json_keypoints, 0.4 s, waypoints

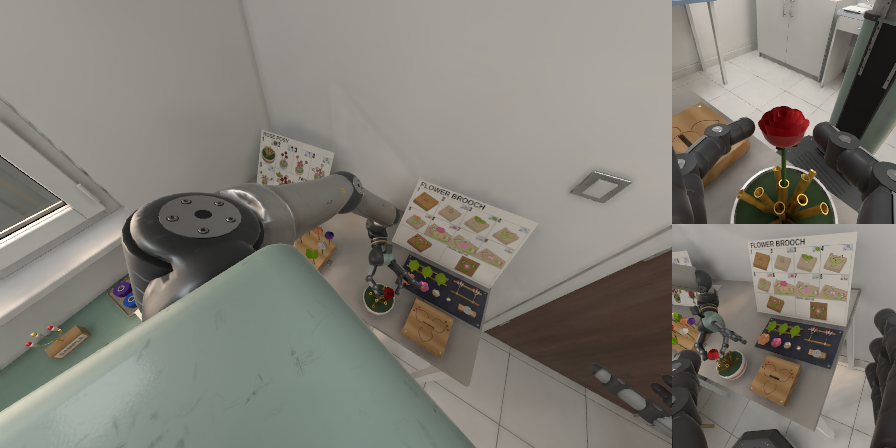R 474 -237 442, 55 71 -44, 68 -69 -25, 126, tips 0 -75 145, 23 74 147, 0 74 147, -23 74 147. L 409 156 159, -57 -78 -25, -81 59 -1, 44, tips 0 32 145, 23 -96 135, 0 -30 147, -23 -100 131. Base. Head 49 52. Camera 104 56 865, 40 47 -79, 76 -65 0
{"right": {"points": [408.1, -321.8, 494.9, 424.5, -186.8, 459.8, 524.3, -287.3, 423.9], "thumb": [0.0, -75.3, 145.1], "index": [23.0, 73.6, 146.7], "middle": [0.0, 73.6, 146.7], "ring": [-23.0, 73.6, 146.7]}, "left": {"points": [477.4, 250.3, 189.1, 383.5, 175.0, 158.4, 435.4, 137.4, 158.8], "thumb": [0.0, 31.8, 144.9], "index": [23.0, -95.5, 135.3], "middle": [0.0, -30.1, 146.5], "ring": [-23.0, -100.2, 131.1]}, "base": [0.0, 0.0, 0.000], "head": [0.857, 0.908]}

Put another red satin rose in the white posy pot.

{"right": {"points": [408.2, -321.5, 494.9, 424.7, -186.5, 459.7, 524.5, -287.1, 424.0]}, "left": {"points": [473.0, 371.4, 251.7, 385.7, 297.5, 201.9, 445.5, 268.7, 186.6], "thumb": [0.0, 33.8, 144.9], "index": [23.0, -101.0, 130.4], "middle": [0.0, -32.1, 146.5], "ring": [-23.0, -102.7, 129.7]}, "base": [0.1, 0.2, 0.000], "head": [0.855, 0.906]}
